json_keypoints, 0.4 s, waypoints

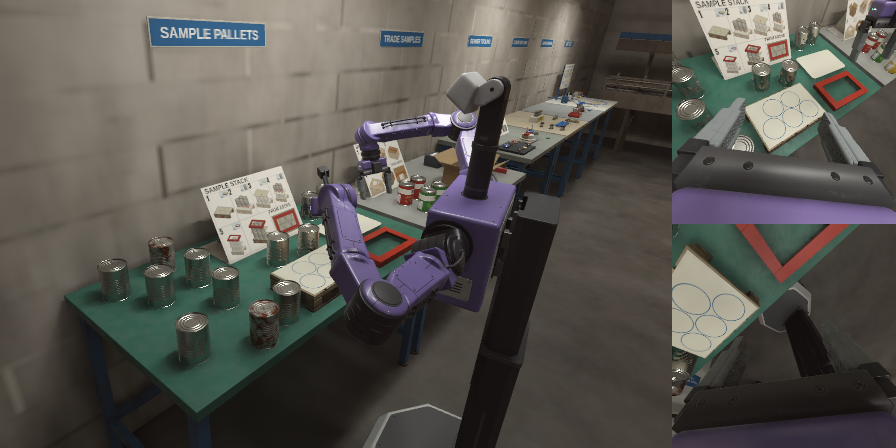R 417 -248 303, -28 6 -96, -64 -76 14, 94. L 425 143 367, 54 -67 -51, -78 -62 0, 94. Base. Camera -91 1120 847, 39 -82 -42, -89 -46 6
{"right": {"points": [449.9, -255.7, 418.1, 453.3, -205.4, 295.2, 380.4, -291.6, 310.8]}, "left": {"points": [360.9, 223.2, 428.1, 380.7, 107.1, 366.7, 469.7, 178.3, 366.6]}, "base": [0.0, 0.0, 0.000]}

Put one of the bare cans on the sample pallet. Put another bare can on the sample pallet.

{"right": {"points": [459.2, -265.4, 521.6, 499.6, -207.6, 409.0, 482.9, -320.2, 402.9]}, "left": {"points": [360.7, 223.1, 428.1, 380.5, 107.0, 366.7, 469.6, 178.2, 366.6]}}
